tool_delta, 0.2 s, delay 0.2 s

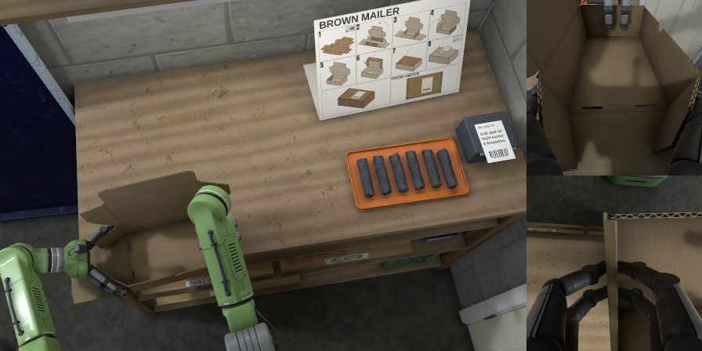R -121 1342 360, 0 100 0, -97 0 -24, 3, tips 19 -12 142, 18 7 141, -18 7 141, -18 -12 142. L -363 1355 317, 87 47 16, 17 0 -98, 126, tips 18 91 136, 18 -88 138, -18 -85 140, -18 88 138. Base. Camera 2204, -1 93 37, 100 1 0

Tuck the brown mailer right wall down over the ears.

R499500506500500500497t500521488i500475486m500475486r500536474 L500499500500500500500t500499500i500500500m500500501r500500500
